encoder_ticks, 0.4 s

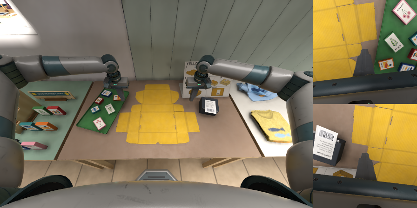R joints 78 43 -89 102 81 -84 59, 602 -234 975, -1 1 -100, 0 100 1, 0. L joints 88 41 -104 103 86 -76 62, 597 221 981, -1 -1 -100, 0 100 -1, 0. Torso joints 827. Base. Head 0 53. Camera 131 0 1544, 60 0 -80, 0 -100 0
2936,2536,1035,3203,2965,1089,2717,0,3054,2517,870,3218,3026,1187,2758,0,827,0,0,2048,2049,2649

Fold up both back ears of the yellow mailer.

2896,2507,1023,3128,2930,1136,2677,0,3003,2485,857,3132,2995,1237,2717,0,831,0,0,2048,2050,2648
